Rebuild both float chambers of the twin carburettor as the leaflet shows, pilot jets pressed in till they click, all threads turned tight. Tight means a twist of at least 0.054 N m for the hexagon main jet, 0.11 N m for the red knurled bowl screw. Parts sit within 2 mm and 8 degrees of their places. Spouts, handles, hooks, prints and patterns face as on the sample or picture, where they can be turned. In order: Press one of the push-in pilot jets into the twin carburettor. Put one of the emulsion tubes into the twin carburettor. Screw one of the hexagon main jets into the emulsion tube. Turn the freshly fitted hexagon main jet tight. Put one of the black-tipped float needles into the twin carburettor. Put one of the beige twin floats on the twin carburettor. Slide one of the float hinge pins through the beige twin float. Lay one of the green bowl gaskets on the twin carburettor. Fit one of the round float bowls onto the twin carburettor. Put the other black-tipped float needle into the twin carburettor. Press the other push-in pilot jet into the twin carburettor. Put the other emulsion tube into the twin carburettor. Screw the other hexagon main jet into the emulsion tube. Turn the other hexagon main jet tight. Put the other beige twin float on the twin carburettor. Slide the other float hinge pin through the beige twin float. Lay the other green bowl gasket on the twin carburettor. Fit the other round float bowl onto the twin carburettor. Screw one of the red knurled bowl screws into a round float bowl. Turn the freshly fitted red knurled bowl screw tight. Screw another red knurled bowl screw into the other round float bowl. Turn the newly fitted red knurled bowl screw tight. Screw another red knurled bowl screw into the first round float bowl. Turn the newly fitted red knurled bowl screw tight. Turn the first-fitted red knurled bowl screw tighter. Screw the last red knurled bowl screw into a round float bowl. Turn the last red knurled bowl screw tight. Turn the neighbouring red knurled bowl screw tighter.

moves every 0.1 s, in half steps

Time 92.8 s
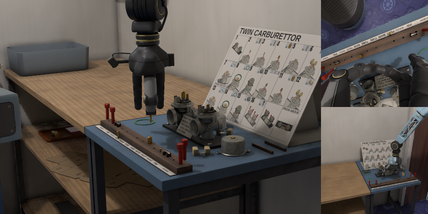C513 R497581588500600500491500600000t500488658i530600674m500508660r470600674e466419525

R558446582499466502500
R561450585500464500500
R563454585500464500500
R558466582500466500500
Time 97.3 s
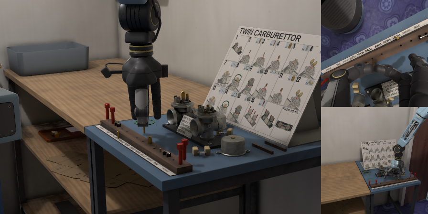C513 R491590580500600500504500600000t500488658i530600674m500508660r470600674e465419527

R491524489
R497510495
hold
hold
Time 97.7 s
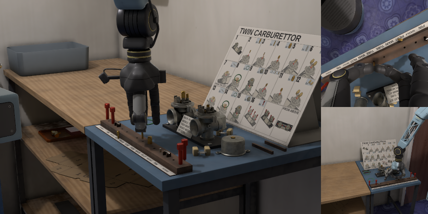C513 R490592579500600500504500600000t500488658i530600674m500508660r470600674e465421529

R500500500
hold
R500504500
R500508500
R500512500
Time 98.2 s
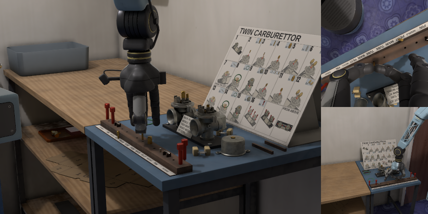C513 R491593579499600500504500600000t500488658i530600674m500508660r470600674e466421530

R500512500
hold
hold
hold
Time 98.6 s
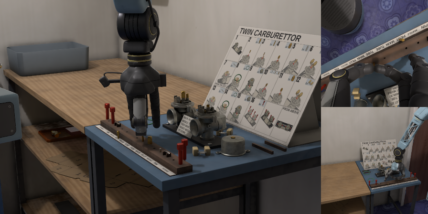C513 R491594579499600500504500600000t500488658i530600674m500508660r470600674e466422530

R500504500
R500508500
hold
hold
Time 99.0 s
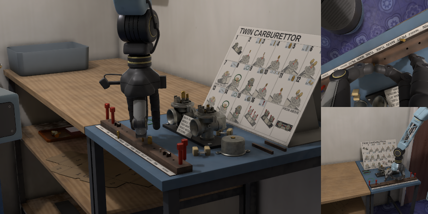C513 R491595579499600500504500600000t500488658i530600674m500508660r470600674e467423531

hold
Rt500503498m500496498
Rt500501499m500498499
Rt500499500m500501500
Rt500497500i500511494m500504500r500511493
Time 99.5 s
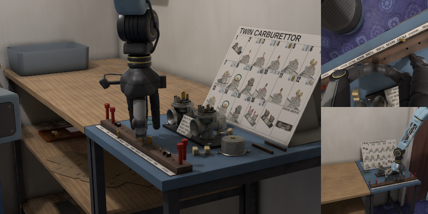C513 R491595579499600500504500600000t500487658i530600674m500508660r470600674e467423531

Rt500493500i500516490m500507500r500516490
Ri500516489m500508500r500516489
Ri500513490r500514490
Ri500510492m500503500r500510492
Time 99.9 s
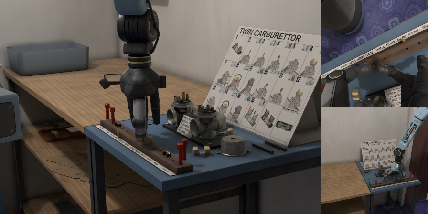C513 R491595579499600500504500600011t500481658i530617663m500516660r470618663e467423531

hold
Ri500504497r500502498
Rr500503497
R500492500
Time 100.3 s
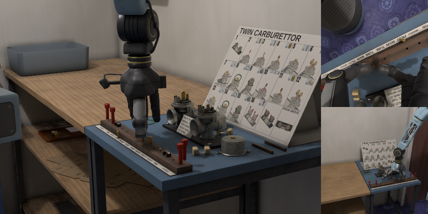C513 R491595579499600500504500600013t500481658i530625657m500517660r470622660e467423531

R501486498
R501488498
hold
hold
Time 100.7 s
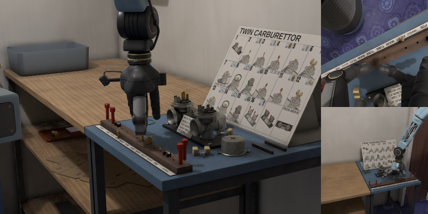C513 R491593579500600500504500600013t500480658i530625657m500517660r470622659e466421530

R500484500500502500500t500499500m500502500
R502464501500504500500t500495500m500505500
R513432506502516501500t500492500m500508500
R528410511502530501500t500489501m500510500
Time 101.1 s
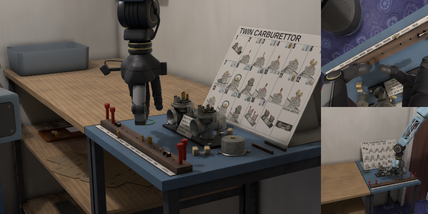C513 R492584580500600501511499599024t500475658i530625657m500523660r470622659e464418526

R551404519502558501500t500488500m500511500
R568414524502580501500t500488502m500512502
R586438534502600501500t500490504m500510504
R595460537503610499500t500494503m500506503
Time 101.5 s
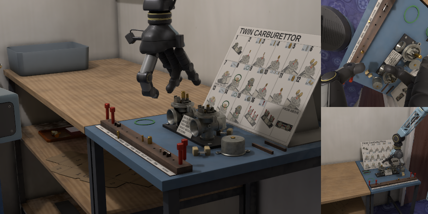C513 R504570584500600502556499583047t500464660i530625657m500535662r470622659e458413522

R597486538501614496500
R595502539501612496500
R593518538501610496500
R593530536500610494500
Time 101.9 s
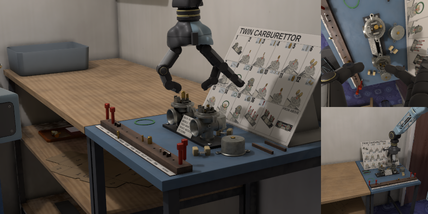C513 R523569592502600501598498519052t500461662i530625657m500537664r470622659e459420534

R593546536500608494500
R587564537499604496500
R576578531499588496500
R558586523499566496500
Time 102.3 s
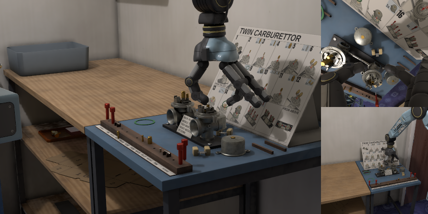C513 R542583599503600496583495445052t500461662i530625657m500537664r470622659e464437551

R533576515499540496500
R517556506499520496500
R506532502501506498500
hold
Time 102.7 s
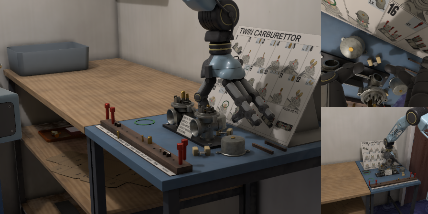C513 R546593600504600495575494434052t500461662i530625657m500537664r470622659e467447558

hold
hold
hold
R501510498
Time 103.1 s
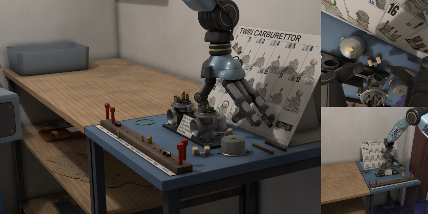C513 R546593600504600496575494434052t500461662i530625657m500537664r470622659e467447558

R501518496
R501530498
R500532500
R500528500
